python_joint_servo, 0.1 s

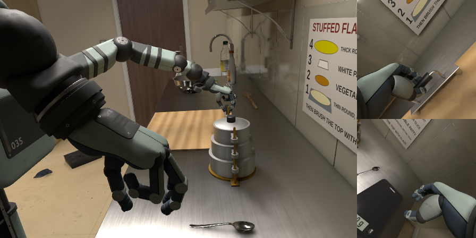R joints 170 40 23 120 45 -11 -24, 474 -267 234, 0 0 -100, 100 0 0, 34, tips 12 16 105, 20 62 105, 6 63 105, -8 34 55. L joints 122 55 25 65 12 -16 -61, 626 506 80, 18 -1 -98, -98 0 -18, 13, tips 13 -27 104, 20 -52 105, 5 -52 105, -8 -34 54. Torso joints 760. Base. Camera 549 -501 418, -12 93 -35, 99 9 -9
right.servo_j([2.967, 0.697, 0.406, 2.103, 0.779, -0.199, -0.419])
right.gripper.move(0.034)
right.move_thumb(0.012, 0.016, 0.105)
right.move_index(0.020, 0.062, 0.105)
right.move_middle(0.006, 0.063, 0.105)
right.move_ring(-0.008, 0.034, 0.055)
left.servo_j([2.128, 0.967, 0.433, 1.137, 0.210, -0.273, -1.066])
left.gripper.move(0.013)
left.move_thumb(0.013, -0.027, 0.104)
left.move_index(0.020, -0.052, 0.105)
left.move_middle(0.005, -0.052, 0.105)
left.move_ring(-0.008, -0.034, 0.054)
torso.move(0.760)
base.move(0.000, 0.000, 0.000)

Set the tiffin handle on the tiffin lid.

right.servo_j([2.968, 0.698, 0.406, 2.104, 0.780, -0.198, -0.419])
right.gripper.move(0.033)
right.move_index(0.020, 0.063, 0.105)
left.servo_j([2.151, 0.968, 0.427, 1.144, 0.224, -0.277, -1.068])
left.gripper.move(0.000)
left.move_thumb(0.015, -0.048, 0.095)
left.move_index(0.018, -0.040, 0.101)
left.move_middle(0.004, -0.041, 0.100)
left.move_ring(-0.008, -0.034, 0.052)
